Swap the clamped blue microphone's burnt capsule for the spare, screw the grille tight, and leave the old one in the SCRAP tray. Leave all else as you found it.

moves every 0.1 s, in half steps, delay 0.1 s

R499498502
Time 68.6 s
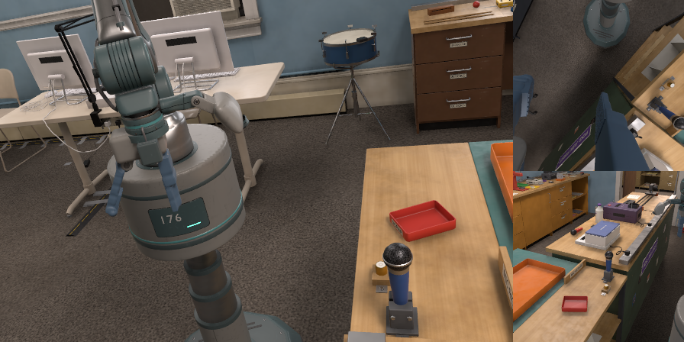C528 R441604426500600500599500515090e421491504

R515502501496506498500
R540506496493518496500
R573512492482536491500
R599518485473556482496
R615520484468572471500
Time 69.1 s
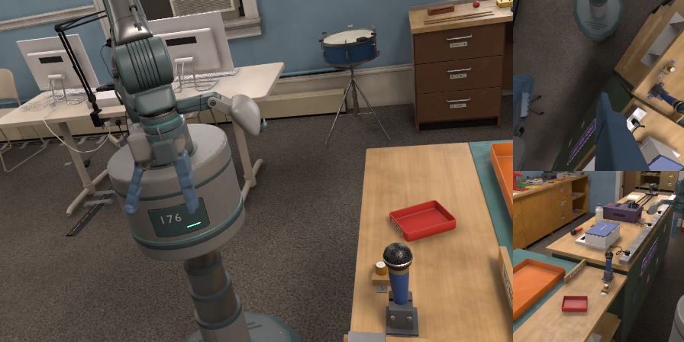C528 R452606424503600492600497497087e423491504

R621520482470582462500
R618520483478586455500
R617520485491588451495
R614520486504590453500
R614522487517590457500
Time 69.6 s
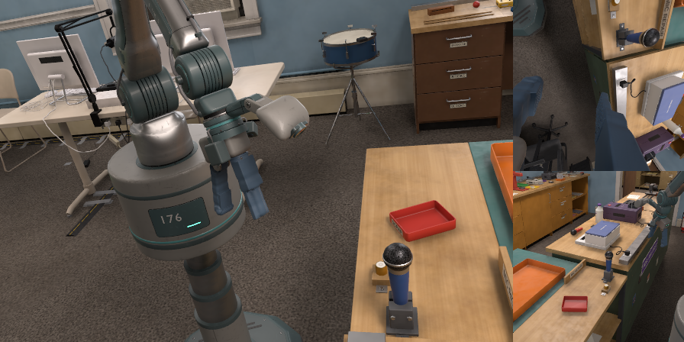C528 R482612419519592466566462435081e431492505

R612528491529590468500
R609532492538590477496
R608536494544588488500
R606542495547584501500
R602548497544578511500
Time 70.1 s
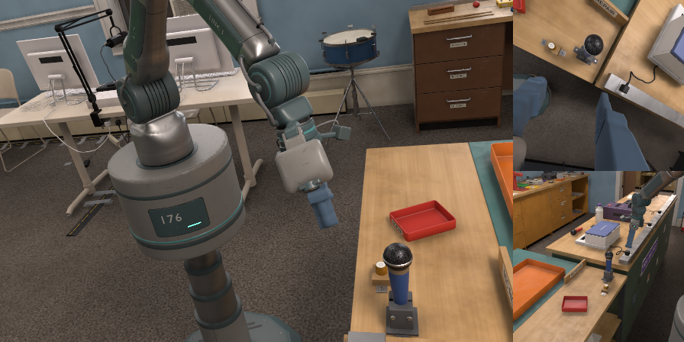C528 R510621416514597480489482402077e449503493

R598554495537570516500
R584552497522550513500
R564546496510526507497
R537528498502508501497
hold
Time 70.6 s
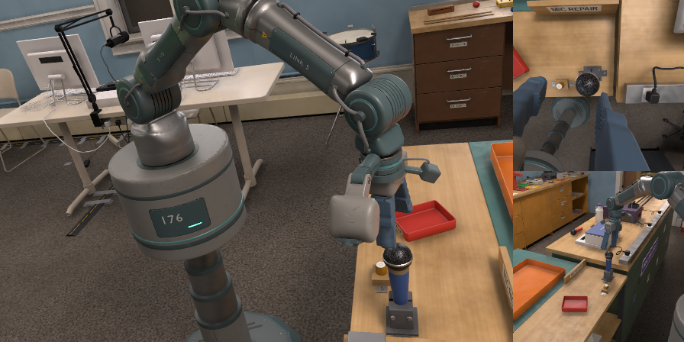C528 R532634415499600500448500415077e471530478

hold
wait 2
R499498502
hold
hold
R496494504
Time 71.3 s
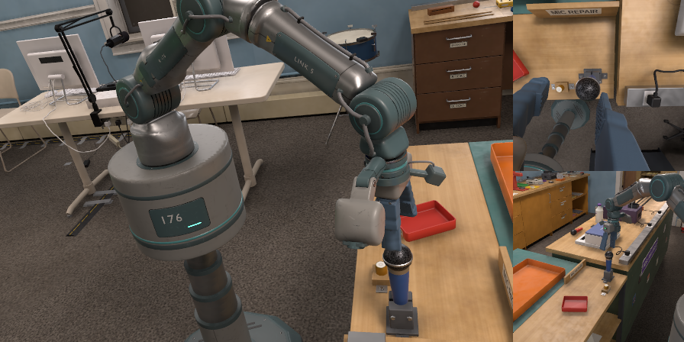C528 R533635415500600500448500415074e472532478

hold
hold
hold
R495516497500502500500
R491538496500502500490
R491556496500502500500
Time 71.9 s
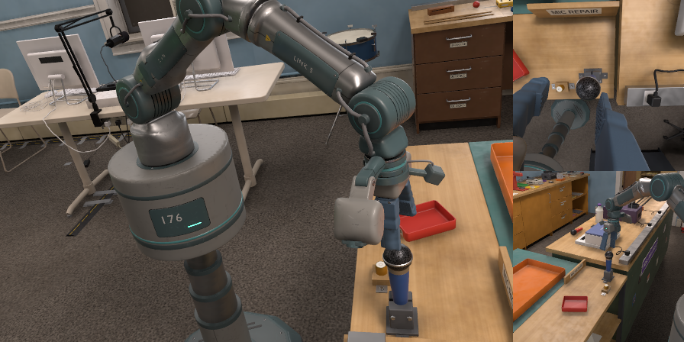C528 R533635415500600500448500415074e472532477

R494556499500502500484
R496548503
R499536506498500499497
R501518507498500499500
R499506506
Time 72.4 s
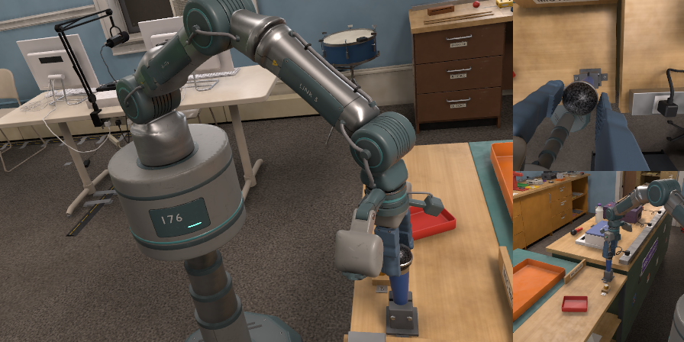C528 R532649414500600500447500415055e475538475

R498498504
hold
R498496504500500500460
R498496504500500500460
R498496504500500500490
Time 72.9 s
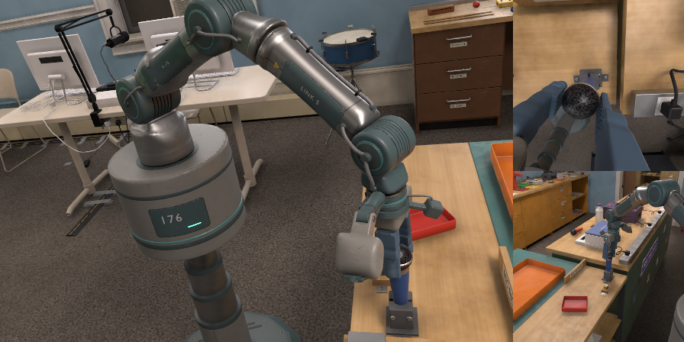C528 R532650415500600500446500416051e475539475

R499496502500500500490
R499496502500500500490
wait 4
R507498499500460500500
R516498495500418500500
R523498498498390499500
R526498502499384497500
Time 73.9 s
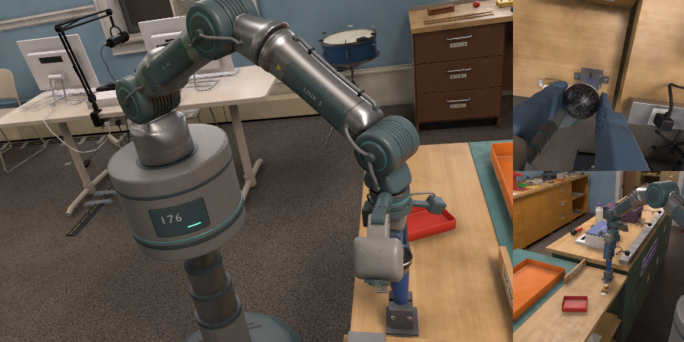C528 R534650414499600501471500404050e476541474

R525498508499380497500
R524498514499380497500
R521498520499382497500
R517498524501382498500
R513498529501382498500
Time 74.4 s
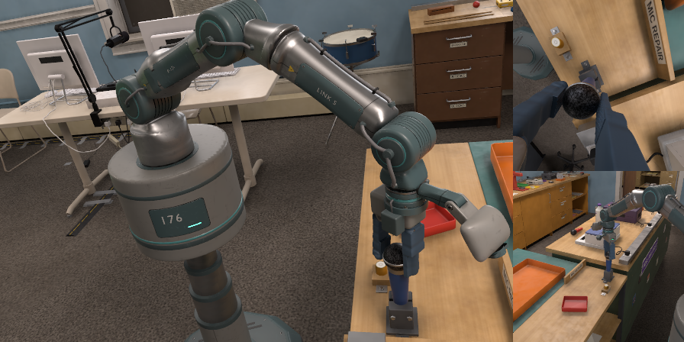C528 R540650415499600500568501427050e479544475

R507498530502382496500
R502498532501382498500
R495498533501382498500
R488498532503382499500
R483498530503382499500
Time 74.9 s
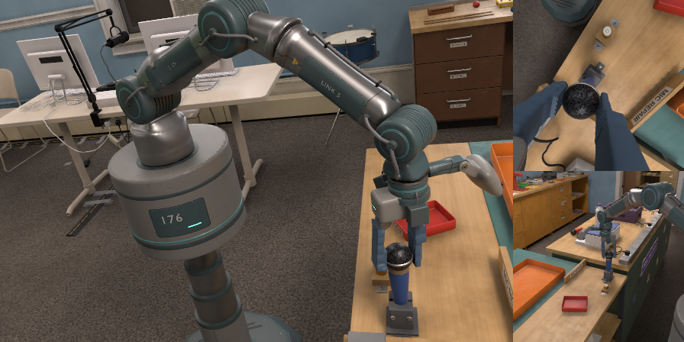C528 R542650421500600499597501523050e480541479

R478498527502382501500
R473498522502382501500
R470498516502382501500
R468498511501382503500
R467498504501382503500
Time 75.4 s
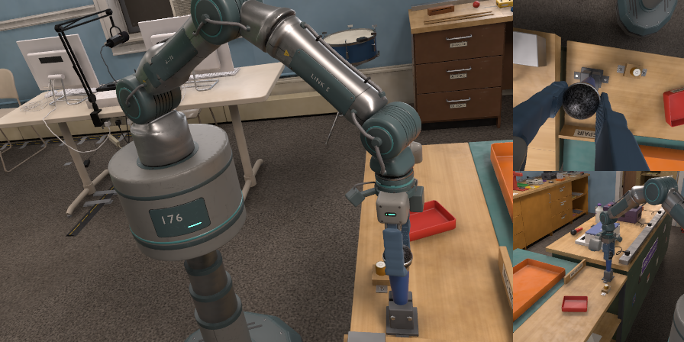C528 R538650426501600499527500596050e478535481

R467498499501382503500
R470498492499382502500
R472498488498382504500
R478498482498382504500
R481498479497382501500
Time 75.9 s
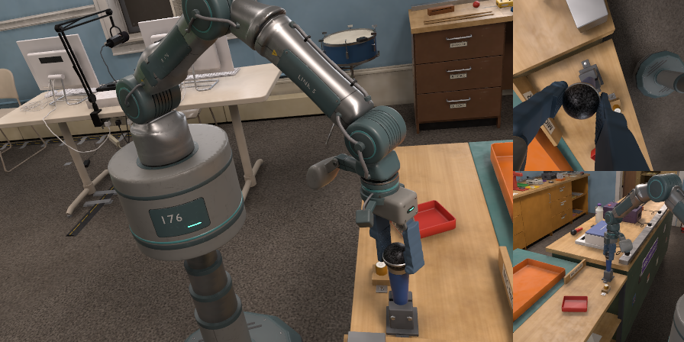C528 R532650425501600501430500571050e475532479

R487498476497382501500
R493498474497384501500
R498498477496392500500
R502498479496406500500
R502498487496442498500
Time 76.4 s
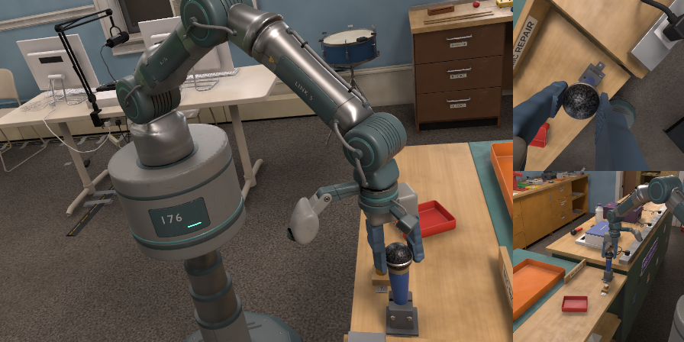C528 R530650419500600501403500476050e474535476

R500498496498478499500
hold
hold
R497498501498500499516
hold
hold
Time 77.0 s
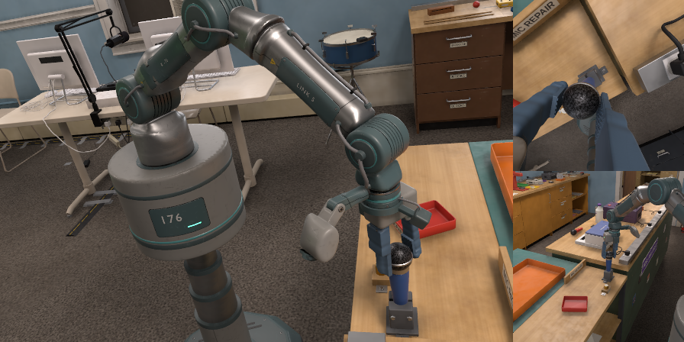C528 R530650417500600501412500452050e474536476

hold
R496496503500508500500
R491496509500536500500
R483496516500570500500
R486496524500598500500
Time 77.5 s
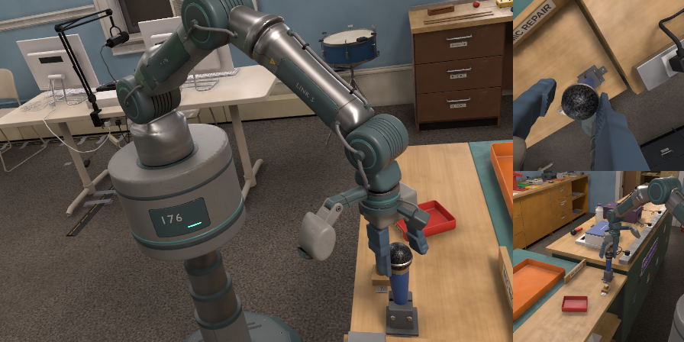C528 R530650417500600500408500461066e474536476

R494496530500612500500
R504496531500616500500
R509498531502616501500
R513498527502616501500
R520498523502616501500
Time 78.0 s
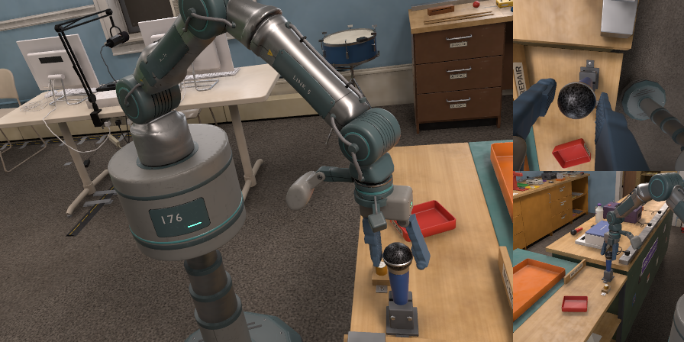C528 R530650424500600500415500552066e474532479

R524496519500616500500
R527496513500616500500
R528496507501616498500
R530498499501616498500
R526498493501618498500
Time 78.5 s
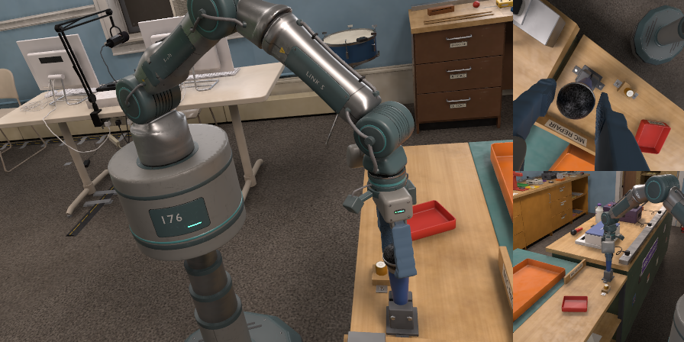C528 R536650428499600500502500600066e477534481

R524498487500618500500
R521496481500616500500
R518496478498616499500
R511498474498616499500
R504498473499616497500
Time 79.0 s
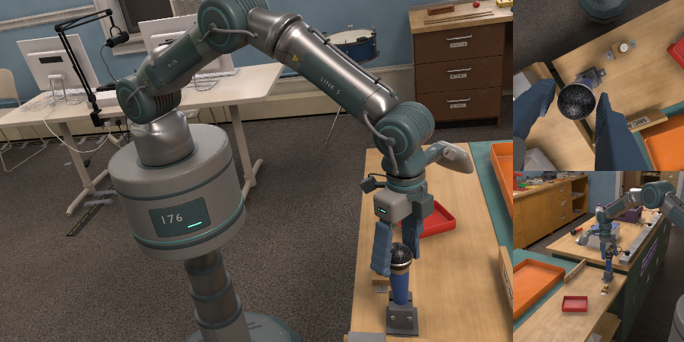C528 R543650424499600500587501549066e480540479

R499496470499616497500
R492496471500616500500
R487496473500616500500
R482498478500614500494
R476496486498604499500
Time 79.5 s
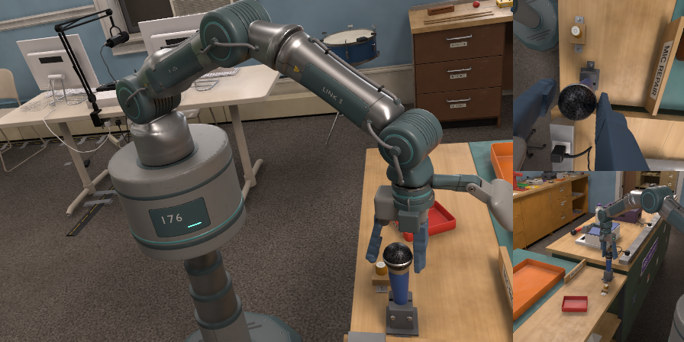C528 R543650416500600501586501449066e480546475

R475496496497588501460
R481496502499554502460
R495496502500522500460
R498496504500502500490
R500496504500492500490
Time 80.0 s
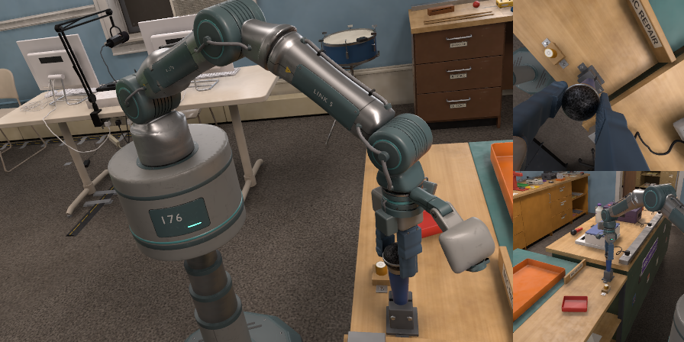C528 R539650414500600500539500408050e478544474

R505496507500460500490
R511496514498424499500
R513496520498398499500
R513496524500388500500
R507496526501386498500
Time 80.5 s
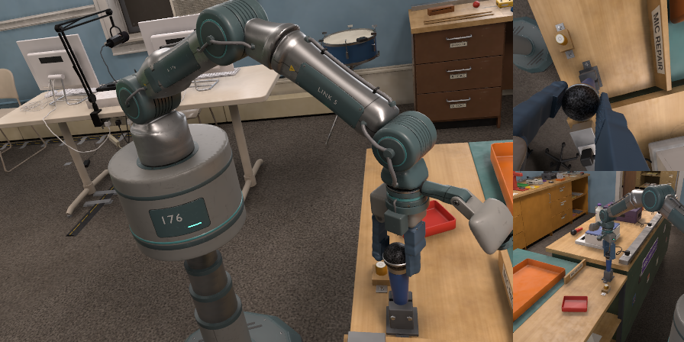C528 R541650416500600500576500435050e479544476

R504496529501386498500
R496496530501386498500
R492496530503384499500
R487496527503386499500
R483496525502386501500
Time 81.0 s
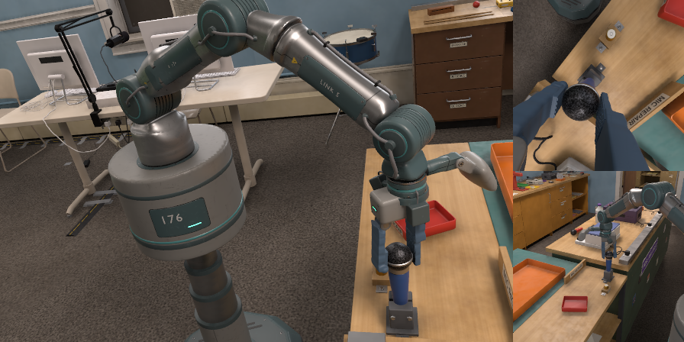C528 R542650422500600499595500532050e480540479

R478496522502386501500
R475496519502386501500
R471496513502386501500
R471496508502386501500
R470496501499386502500
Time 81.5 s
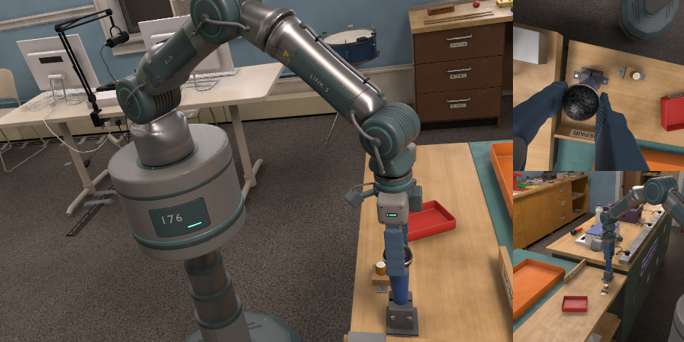C528 R538650426501600500521500598050e477535481

R472496497499386502500
R473496491499386502500
R475496487499386502500
R479496483497384501500
R483496480497384501500
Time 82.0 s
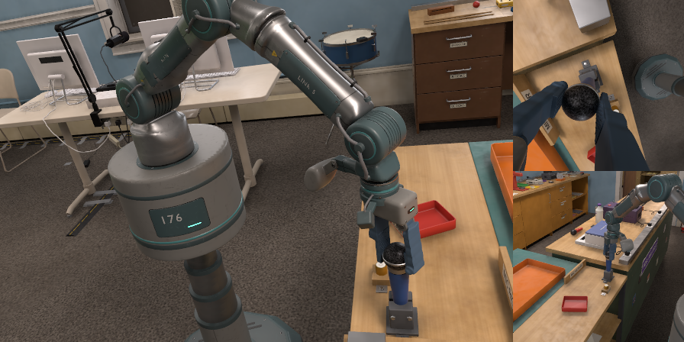C528 R532650424501600501427500569050e474533479

R490496479497386501500
R496496478496388500500
R499496479496394498500
R502496483496408498500
R501496489496442498500
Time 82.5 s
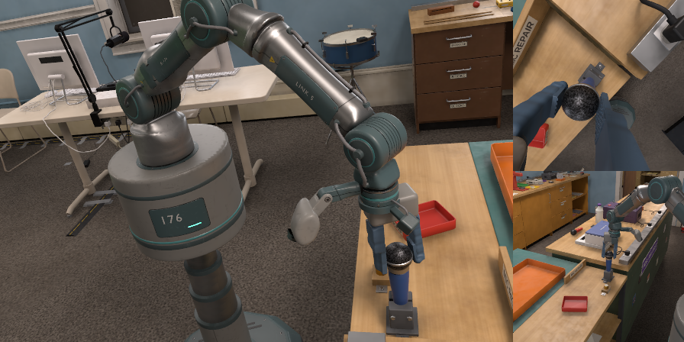C528 R530650418499600501403500476050e474535476

R499496497
hold
hold
R496496503500500500516
hold
hold
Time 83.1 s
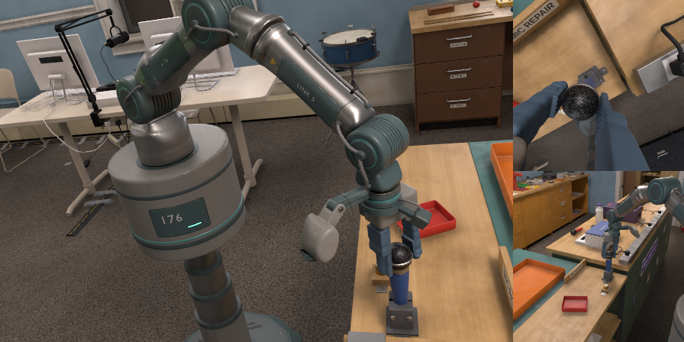C528 R531650417500600500412500452050e474536476

hold
R499496502
hold
R495496506500520500500
R486496511500554500500
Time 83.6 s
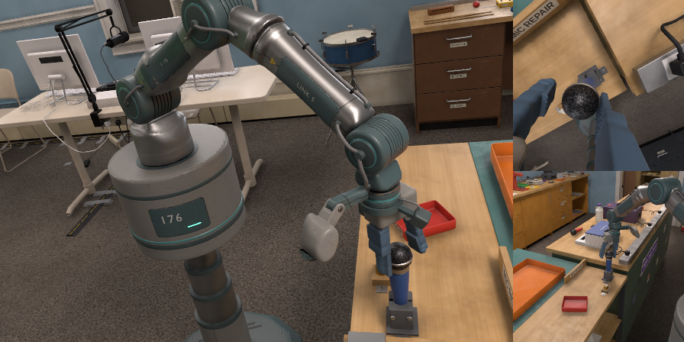C528 R530650417500600500412500452066e474536476

R484496519500586500500
R488496528500604500500
R499496533500614500500
R506498532500616500500
R513498529502616501500
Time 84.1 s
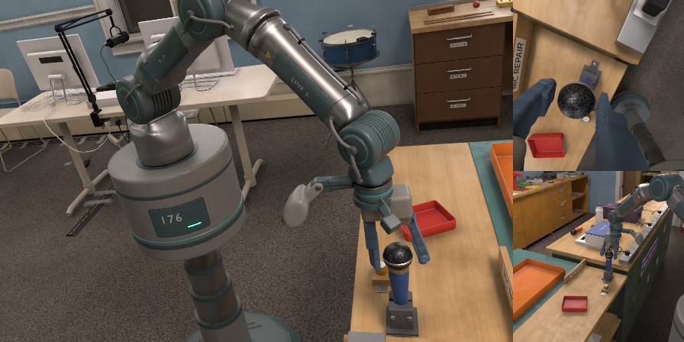C528 R529650422500600500403500523066e473532478

R517496524502616501500
R521496520500616500500
R526498515500616500500
R527498509501616498500
R529498505501616498500
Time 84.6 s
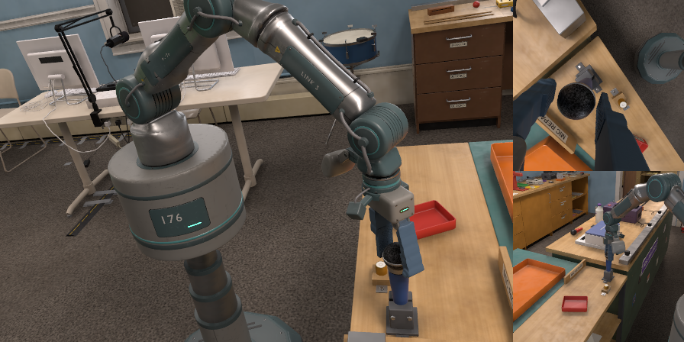C528 R534650427499600500471500596066e476532481

R528496498501616498500
R527496491501616498500
R521496484500616500500
R519498480500616500500
R514496476500616500500
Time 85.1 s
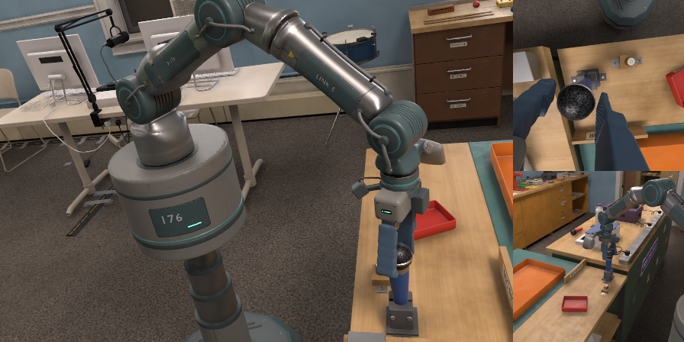C528 R541650426500600500567500574066e480538480

R509498473499616497500
R502496470498616499500
R496496471498616499500
R491496473498616499500
R483498476498616499500
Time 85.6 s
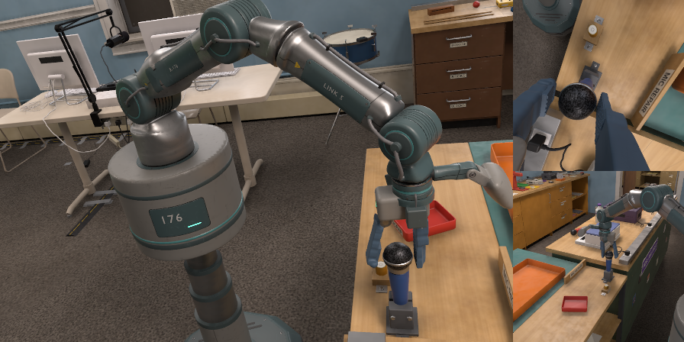C528 R544650418500600500598500479066e480544477

R479496480500608500494
R474496489500598500500
R479496498500572500460
R487496503497536501460
R496496503497508501460
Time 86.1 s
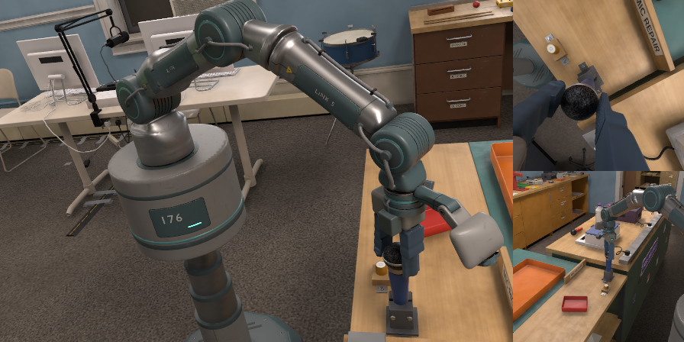C528 R539650414500600501545500411050e478544474

R498496504498500499490
R502496505500478500490
R508496511500442500490
R512496517498408499500
R513496522499392497500
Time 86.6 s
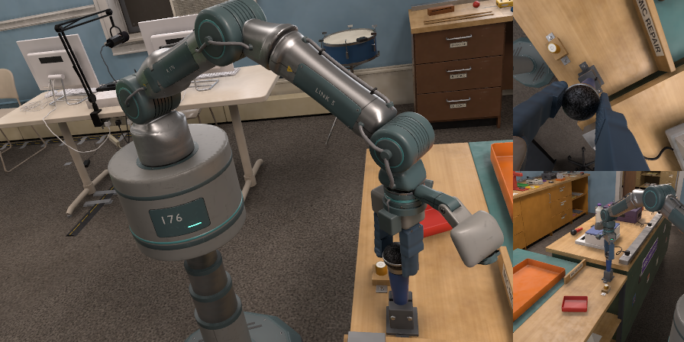C528 R540650414499600500557500418050e479544475

R510496525501386498500
R506496528501386498500
R499496529501386498500
R495496529501386498500
R490496529501384498500
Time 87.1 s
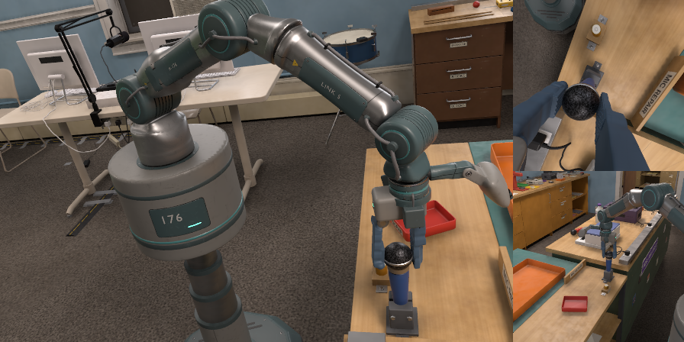C528 R542650420500600499600501503050e480542478

R485496526503386499500
R479496523503386499500
R477496520502386501500
R474496516502386501500
R472496511502386501500
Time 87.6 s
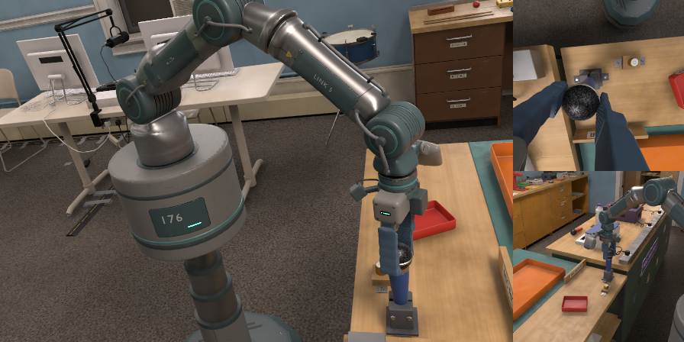C528 R539650425501600499549501587050e478536480

R470496505501386503500
R471496499501386503500
R471496495499386502500
R474496489499386502500
R479496485499386502500
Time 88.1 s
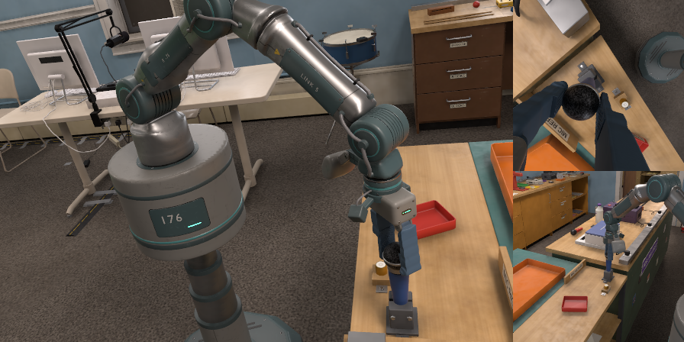C528 R533650425501600500451500587050e475532480

R482496482497386501500
R487496480497386501500
R491496478497386501500
R497496479496390500500
R501496480496398498500
